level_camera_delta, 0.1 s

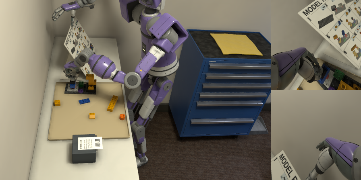R -356 784 1610, -35 92 -19, -82 -39 -42, 96, tips 15 -12 123, 21 106 124, 4 106 125, -13 107 122. L -270 1029 1382, 0 100 0, 91 0 -41, 25, tips 15 -26 124, 23 -67 125, 6 -66 125, -11 -43 56. Base. Camera 1990, 7 62 78, 99 -11 0

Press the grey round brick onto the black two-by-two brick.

R500500500t500500500r500500500 L500502500500499500485t501482495i499510498m500508497r500500500 B500500500
